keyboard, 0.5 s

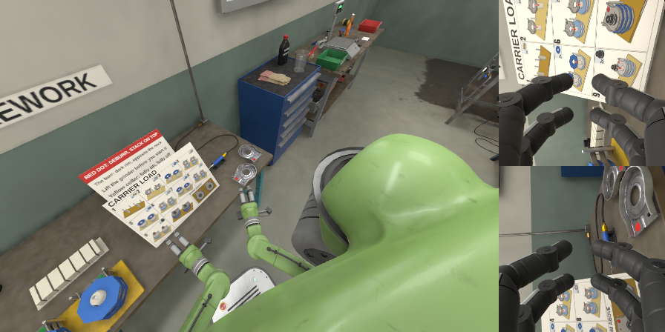R -22 695 384, -21 15 97, 3 99 -15, 16, tips 18 -16 147, 18 16 146, -18 16 147, -18 -16 147. L -304 730 184, -79 13 60, 10 99 -8, 16, tips 19 16 147, 18 -16 147, -18 -16 146, -18 16 146. Base. Camera 860, 0 80 61, 100 0 0

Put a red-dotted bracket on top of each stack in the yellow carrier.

R> w1 L> w1 x1 B 56 -136 0.0
